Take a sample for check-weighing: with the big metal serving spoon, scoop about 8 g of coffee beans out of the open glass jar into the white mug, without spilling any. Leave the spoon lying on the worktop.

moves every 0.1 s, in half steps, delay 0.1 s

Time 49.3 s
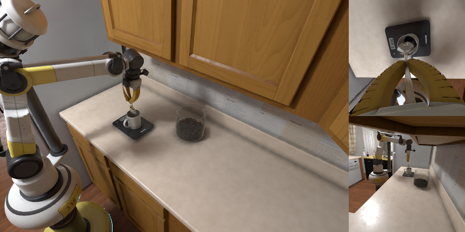C541 R443660467481597511576522439001e366586396

hold
hold
R500492500
R502482499502500499500
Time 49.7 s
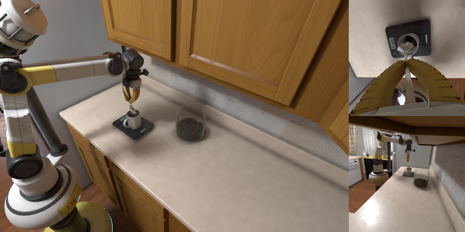C541 R443660467480597511576523439001e366586395

R511474494511498496500
R519474489522496492500
R534488483535492485500
R548506484544490479500
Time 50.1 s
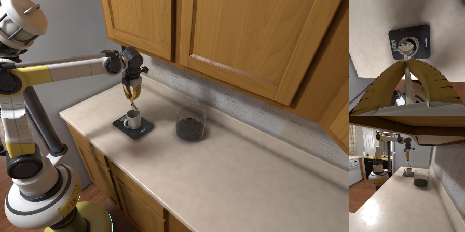C541 R446655466484596522578526444001e364585393

R561530486546490474500
R569550489548490469500
R570570493548492467500
R569582496548492467500
